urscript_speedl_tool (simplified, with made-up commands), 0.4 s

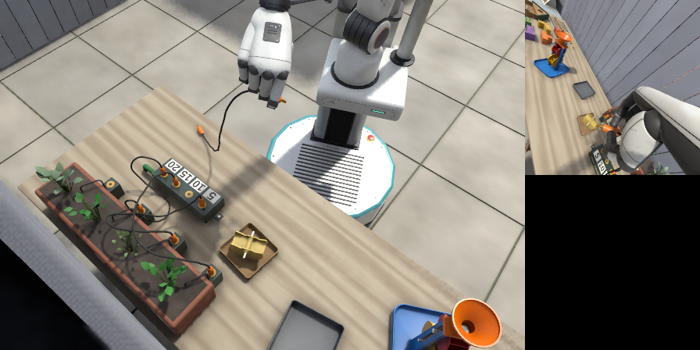R 29 680 659, -9 100 -5, -11 -6 -99, 0, tips 25 50 154, 27 78 157, 9 64 89, -15 61 79, -31 60 72. Base. Camera 1086, 1 83 55, 100 -1 0

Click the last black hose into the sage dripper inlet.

speedl(in_tool([-0.213, -0.105, -0.128, 0.06, -0.39, -0.24]), a=5)
rq_move(255)
set_thumb([0.000, 0.000, 0.000])
set_index([0.000, 0.000, 0.000])
set_middle([0.000, 0.000, 0.000])
set_ring([0.000, 0.000, 0.000])
set_little([0.000, 0.000, 0.000])
set_base([0.000, 0.000, 0.000])
